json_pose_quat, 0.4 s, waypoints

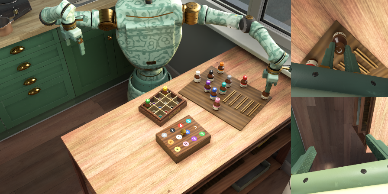R 362 -392 329, -1 1 -100, 74 67 0, 110. L 518 589 85, -1 0 -100, 94 -34 -1, 21. Base. Camera 1656 -99 1237, -71 2 -71, 7 100 -4
{"right": {"position": [0.362, -0.392, 0.329], "rotation": [0.004, -0.407, -0.913, -0.001], "gripper": 0.110}, "left": {"position": [0.518, 0.589, 0.085], "rotation": [0.003, -0.819, -0.574, 0.005], "gripper": 0.021}, "base": [0.000, 0.000, 0.000]}

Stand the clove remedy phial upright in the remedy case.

{"right": {"position": [0.362, -0.393, 0.329]}, "left": {"position": [0.520, 0.580, 0.147], "rotation": [0.003, -0.818, -0.575, 0.005], "gripper": 0.012}}
